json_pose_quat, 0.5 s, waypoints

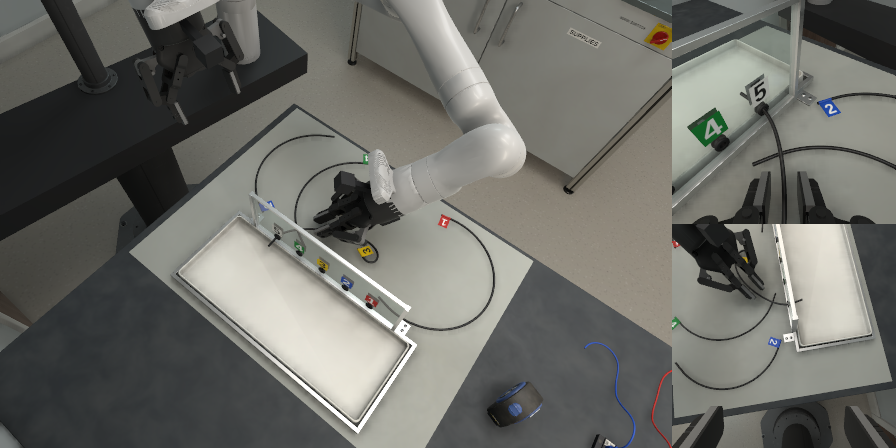R 420 46 232, 31 4 -95, 2 -100 -4, 85. L 614 127 38, -47 -58 -67, -77 64 -1, 21. Camera 871 -153 711, -32 38 -87, 67 74 8
{"right": {"position": [0.420, 0.046, 0.232], "rotation": [0.021, -0.987, -0.004, -0.157], "gripper": 0.085}, "left": {"position": [0.614, 0.127, 0.038], "rotation": [0.367, 0.389, -0.826, 0.176], "gripper": 0.021}}

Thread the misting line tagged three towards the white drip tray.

{"left": {"position": [0.614, 0.126, 0.031], "rotation": [0.367, 0.391, -0.825, 0.177], "gripper": 0.000}}
